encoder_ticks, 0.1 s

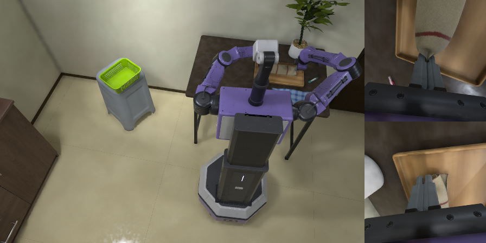R joints 129 44 26 94 -63 -48 -38, 597 -341 800, 33 -3 -94, -94 7 -33, 3. L joints 98 -11 64 52 75 75 -51, 614 -101 800, 33 -2 -94, -94 7 -33, 5. Torso joints 635. Base. Camera -776 202 2186, 54 10 -84, 12 -99 -4
3514,2550,2345,3121,1330,1500,1621,3,3162,1922,2781,2637,2906,2901,1465,5,635,0,0,2048

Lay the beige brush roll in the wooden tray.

3524,2558,2321,3168,1331,1493,1640,3,3159,1942,2780,2702,2910,2910,1498,0,635,0,0,2048
